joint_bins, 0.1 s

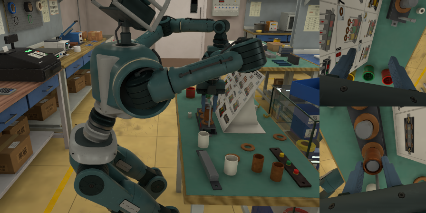R joints 111 16 -105 110 -73 75 13, 363 -7 97, 0 0 -100, 97 -26 0, 34. L joints 119 39 -108 90 112 -92 -57, 491 198 197, 0 0 -100, -97 26 0, 62. Torso joints 252. Base. Camera -86 -971 525, 22 90 -37, 97 -24 0

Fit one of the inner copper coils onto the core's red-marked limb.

126 127 127 127 126 127 128 67 128 128 128 128 128 129 128 144 129 128 128 128
